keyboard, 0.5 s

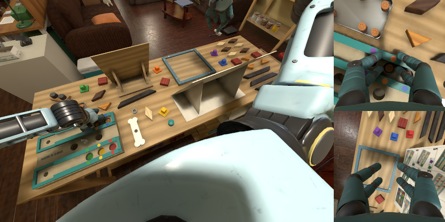R 239 265 615, 27 94 21, 61 0 -79, 32, tips 19 -24 131, 19 24 131, -19 24 131, -19 -24 131. L -364 503 223, -30 91 30, 71 0 70, 28, tips 19 23 131, 19 -21 131, -19 -23 131, -19 23 131. Base. Camera 557, 0 88 48, 100 0 0

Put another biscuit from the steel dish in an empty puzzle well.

L> a6 r19 z4 middle 0 1 0
